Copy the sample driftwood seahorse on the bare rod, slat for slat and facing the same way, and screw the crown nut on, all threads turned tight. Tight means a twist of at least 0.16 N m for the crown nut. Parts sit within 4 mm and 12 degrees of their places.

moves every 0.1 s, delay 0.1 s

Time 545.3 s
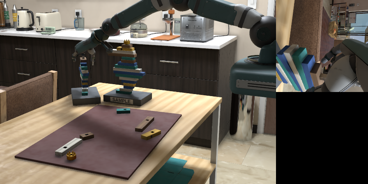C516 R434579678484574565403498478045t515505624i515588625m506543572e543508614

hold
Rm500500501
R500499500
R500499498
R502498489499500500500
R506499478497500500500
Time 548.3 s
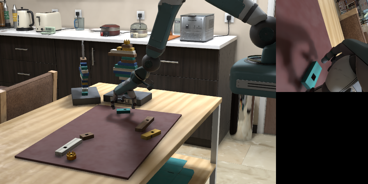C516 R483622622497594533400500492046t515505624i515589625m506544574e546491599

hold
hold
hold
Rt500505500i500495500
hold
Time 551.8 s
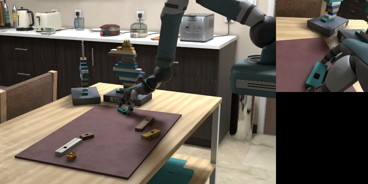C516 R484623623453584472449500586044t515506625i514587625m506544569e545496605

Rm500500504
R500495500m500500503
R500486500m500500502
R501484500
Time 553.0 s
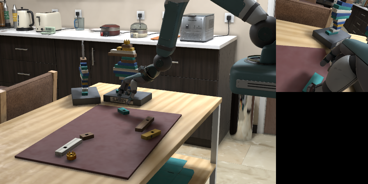C516 R484610622466592483431488571029t515516625i515576625m506544574e552484602

R498496495526473489500t500501500
R498500494526472490500t500502500
R499503493526472490500i501496500
R500505493526472490500t500507499i501491499m500500498
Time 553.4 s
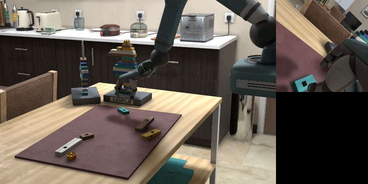C516 R484610621481598507409480535027t515518625i515575625m506544574e553482599

R500507493526472490500t500503500i500498500m500499500
R501509493526472490500t501500500i500503500m500500501
R501511493526472491500t500498500m500500501
R502512494524474492500
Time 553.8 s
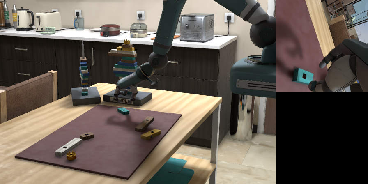C516 R484614619485589542402492482023t515520624i515574625m506543574e550485596

R501508497515484495500
hold
hold
R501500499500500500500
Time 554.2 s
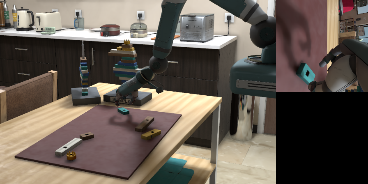C516 R485615619482584552405500468024t515520624i515575625m506543574e548486596

hold
R500501500
R500508500
R500516499
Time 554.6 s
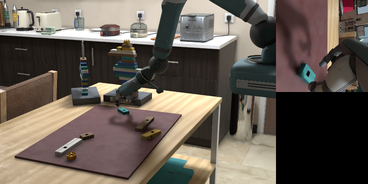C516 R485616619482584552405500467024t515520624i515575625m506543574e548486596

R500518499
R500516500
R500509500
hold
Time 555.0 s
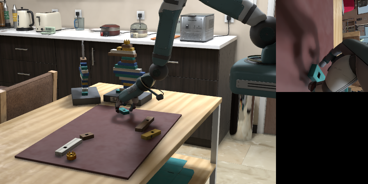C516 R485623619482584552405500467024t515520624i515575625m506543574e544492597

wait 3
Rt500505500i500496500
hold
Rt500505500i500496500
Rt500504500i500496500
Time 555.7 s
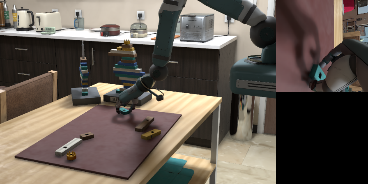C516 R485623618482584552405500467019t515524624i515571625m506543574e544493597

Ri500496500
Rt500499500i500499500
Rt500505499i500495499m500500499
Rt501513497i501488497m500500497
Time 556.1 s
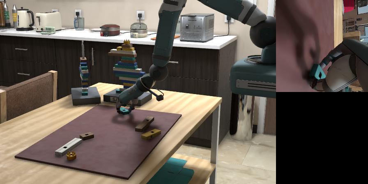C516 R485623618482584552405500467015t515525624i516569625m506543574e544493597

Rt501518495i502483495
Rt501515496i502485496m500500497
Rm500500497
Rt501512497i502487497m500500497
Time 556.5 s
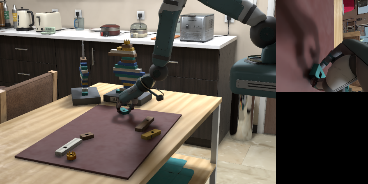C516 R485623618482584552405500467011t515529624i515566625m506543570e544493597

Rt501511497i502489497m500500497
Rt500510498i501490498m500500497
Rt500508498i500492498m500500497
Rt500507498i500493498m500500497
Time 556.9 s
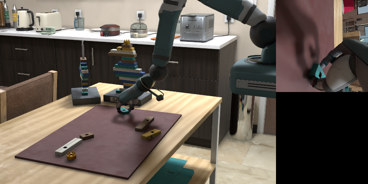C516 R485623618482584552405500467012t515528624i516567625m506544567e544493597

Rt501506499i501494499m500500497
Rt500503499i501497499m500500499
Rt500501500i501500500m500500502
Rt500498500i500502500
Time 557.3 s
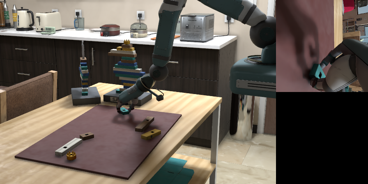C516 R485623618482584552405500467013t515528624i515567625m507544564e544493597

Rt500497500i500503500
hold
Rt500498500i500501500
Rt500498500m500500504
Rm500500506
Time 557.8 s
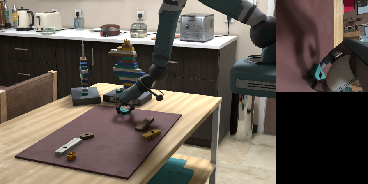C516 R485623618482584552405500467017t515525624i516570625m506544566e544493597

Rm500500506
Rm500500504
hold
R500500500503498501500t500499500
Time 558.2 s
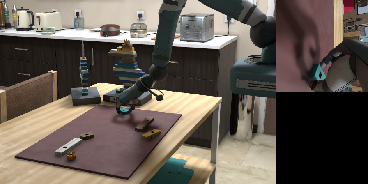C516 R485623618482584552405500467018t515523624i516570625m507543573e544493597

R501501499507494503500i499501500m500500501
R501501498510492505500
R501502498512491505500
R501501499510493504500
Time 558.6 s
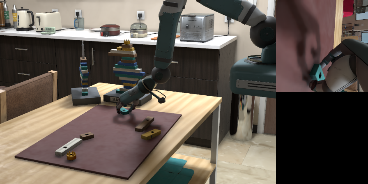C516 R485623618473576559409499459019t515523624i515571625m507543574e542495596

hold
hold
hold
Rt500504500i500495500
hold
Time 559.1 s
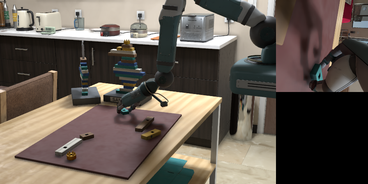C516 R485623618468571562411500455019t515523624i515571625m507543574e542496596

Ri500495500
Rt500503500i500495500
Rt500499500i500499500
Rt501507499i502492498m500500499
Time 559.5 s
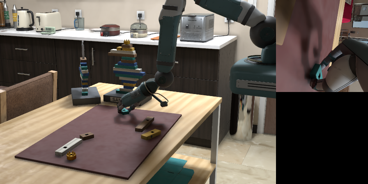C516 R485623618468571562411500455014t515526624i515567626m507543574e542496596

Rt502515496i503485495m500500497
Rt502520494i503481493
R500499501i502482494m500500497
R498489503t502520494i502482494m500500497
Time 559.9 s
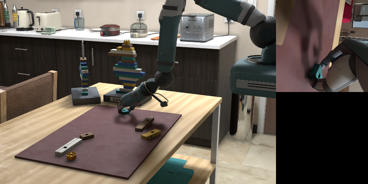C516 R485623618468571562411500455011t515527624i515565625m507543571e542496596

R494478506500501500500m500500497
R490468512500502500500m500500497
R485461519500503500500
R480456524500503500500m500500497
